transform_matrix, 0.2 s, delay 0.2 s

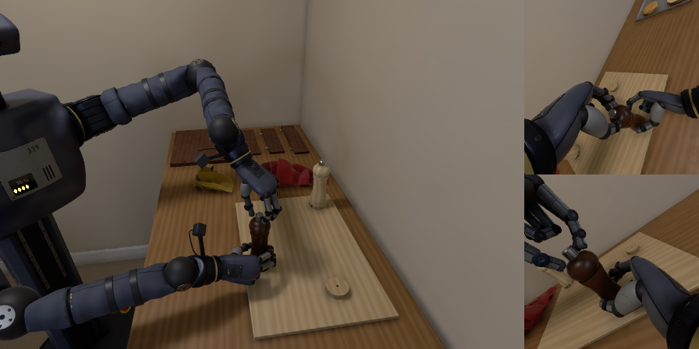R 613 239 934, -10 93 -36, 99 11 1, 39, tips 16 17 124, 25 71 125, 7 73 125, -10 43 56, -22 42 51. L 608 243 1043, 0 0 -100, -100 4 0, 27, tips 15 -26 124, 24 -68 125, 7 -68 125, -10 -40 66, -22 -40 59. Base. Camera 929 -285 1537, -43 74 -52, 86 50 -1
right matrix: -0.044 0.994 -0.100 0.613 0.356 0.109 0.928 0.239 0.933 0.006 -0.359 0.934; gripper: 0.039; thumb: 0.016 0.017 0.124; index: 0.025 0.071 0.125; middle: 0.007 0.073 0.125; ring: -0.010 0.043 0.056; little: -0.022 0.042 0.051
left matrix: -0.037 -0.999 0.004 0.608 -0.999 0.037 0.002 0.243 -0.002 -0.004 -1.000 1.043; gripper: 0.027; thumb: 0.015 -0.026 0.124; index: 0.024 -0.068 0.125; middle: 0.007 -0.068 0.125; ring: -0.010 -0.040 0.066; little: -0.022 -0.040 0.059
base: 0.000 0.000 0.000

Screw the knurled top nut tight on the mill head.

right matrix: -0.040 0.994 -0.103 0.612 0.370 0.110 0.922 0.238 0.928 -0.001 -0.373 0.923; gripper: 0.024; thumb: 0.014 0.057 0.111; index: 0.022 0.049 0.118; middle: 0.006 0.053 0.118; little: -0.021 0.041 0.051
left matrix: 0.726 -0.687 -0.002 0.611 -0.687 -0.726 0.005 0.244 -0.005 -0.002 -1.000 1.043; thumb: 0.015 -0.025 0.124; little: -0.021 -0.039 0.059
